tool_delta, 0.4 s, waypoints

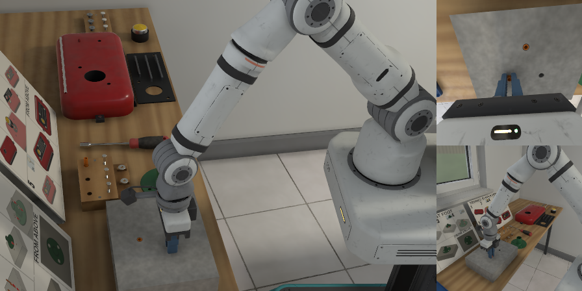R -22 987 893, 0 100 0, -25 0 97, 9. Base. Camera 1065, 5 63 78, 100 -7 0

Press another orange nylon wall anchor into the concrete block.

R500500500500500500515 B500500500
